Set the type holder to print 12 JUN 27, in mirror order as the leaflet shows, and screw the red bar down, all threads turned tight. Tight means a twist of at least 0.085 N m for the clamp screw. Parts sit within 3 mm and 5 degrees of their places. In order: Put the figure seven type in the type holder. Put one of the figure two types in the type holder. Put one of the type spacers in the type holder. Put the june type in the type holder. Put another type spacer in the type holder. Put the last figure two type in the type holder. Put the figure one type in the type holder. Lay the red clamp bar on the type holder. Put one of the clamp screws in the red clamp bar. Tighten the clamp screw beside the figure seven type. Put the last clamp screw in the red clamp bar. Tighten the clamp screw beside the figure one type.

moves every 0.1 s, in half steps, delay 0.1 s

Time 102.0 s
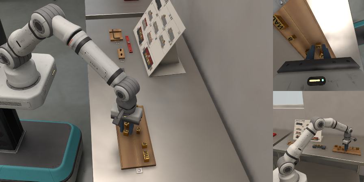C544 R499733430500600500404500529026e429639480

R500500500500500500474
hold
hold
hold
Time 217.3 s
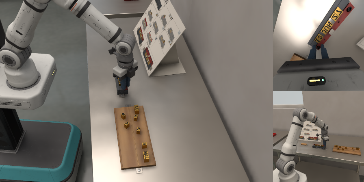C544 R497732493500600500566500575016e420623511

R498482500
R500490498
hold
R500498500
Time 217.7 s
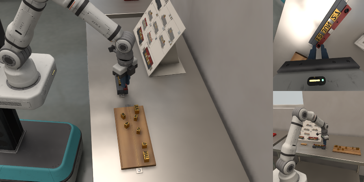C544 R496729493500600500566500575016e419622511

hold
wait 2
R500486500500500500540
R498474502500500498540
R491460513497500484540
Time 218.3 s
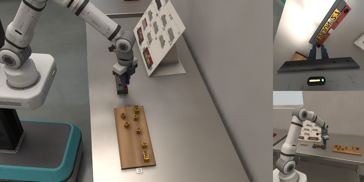C544 R497727493500600500566500575024e417621511

R482452525494500472540
R470448536492500464540
R467454540492500462540
R467456542492500462540
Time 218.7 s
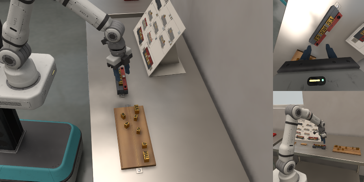C544 R492717499521598495565490575060e398612517

R465456542492500462500
R465456544494500464500
R467458542494500466500
R476468530494500474500
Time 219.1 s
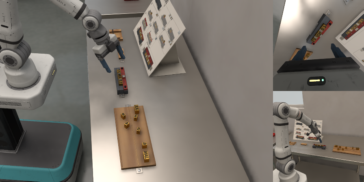C544 R485707508546588490561477576095e375608522

R483480519497500482500
R493492511
R498496504
R502500500500500500500
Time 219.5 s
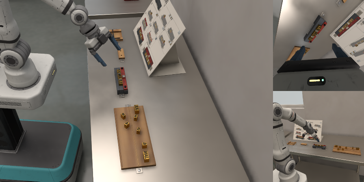C544 R481704512556582488558472576095e369608522

hold
hold
hold
hold
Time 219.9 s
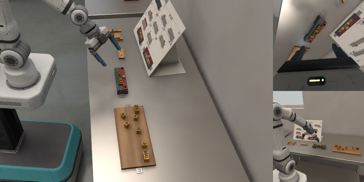C544 R482704511556582488558472577095e369608522

hold
hold
hold
hold
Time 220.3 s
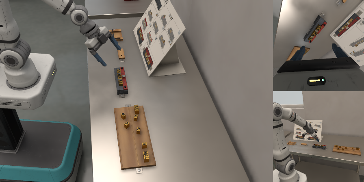C544 R482704511556582488558472577095e369608522

hold
hold
hold
hold
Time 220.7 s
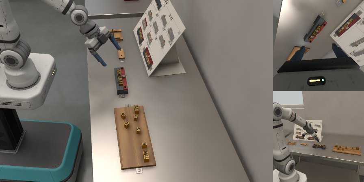C544 R482704511556582488558472577095e369608522

done
